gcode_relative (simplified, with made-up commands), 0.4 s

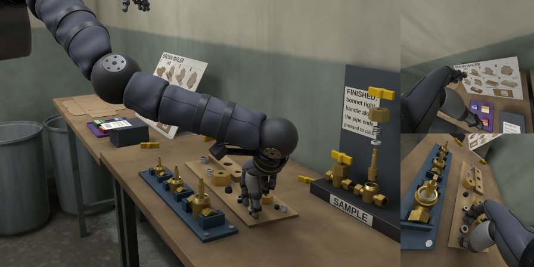R 145 -693 27, 4 3 -100, 82 56 5, 34, tips 15 22 124, 24 71 125, 6 72 126, -10 41 66, -22 39 59. L 581 -94 427, 0 0 -100, -100 0 0, 96, tips 15 12 123, 21 -106 124, 4 -106 125, -13 -107 122, -28 -104 102. Base. Camera -624 -1000 448, 83 47 -30, 48 -88 -3

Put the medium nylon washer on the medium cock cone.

T1 G91 G1 X-0.1 Y0.0 Z-1.0 A0.0 B0.0 C0.0 S24.4
T1 M100 (thumb) -0.1 5.0 0.0
T1 M100 (index) 0.0 -5.1 0.0
T1 M100 (middle) 0.0 -6.1 0.0
